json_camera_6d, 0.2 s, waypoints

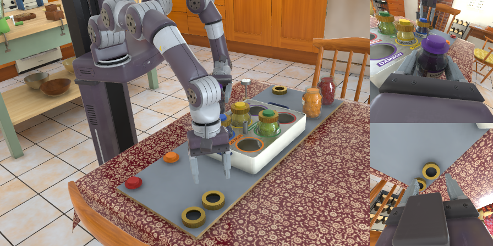R 67 132 918, 11 91 40, 99 -15 6, 69. L 113 -92 1314, -20 64 -75, -97 -2 24, 68. Base. Camera 660, -10 -87 -48
{"right": {"position": [0.067, 0.132, 0.918], "rotation": [-0.117, -0.392, 0.912, 0.987, -0.147, 0.063], "gripper": 0.069}, "left": {"position": [0.113, -0.092, 1.314], "rotation": [-0.137, -0.771, -0.622, -0.971, -0.019, 0.238], "gripper": 0.068}, "base": [0.000, 0.000, 0.000]}

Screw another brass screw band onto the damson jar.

{"right": {"position": [0.068, 0.150, 0.915], "rotation": [-0.160, -0.375, 0.913, 0.980, -0.167, 0.103], "gripper": 0.072}, "left": {"position": [0.113, -0.093, 1.315], "rotation": [-0.136, -0.774, -0.619, -0.971, -0.019, 0.238], "gripper": 0.058}, "base": [0.000, 0.001, 0.000]}
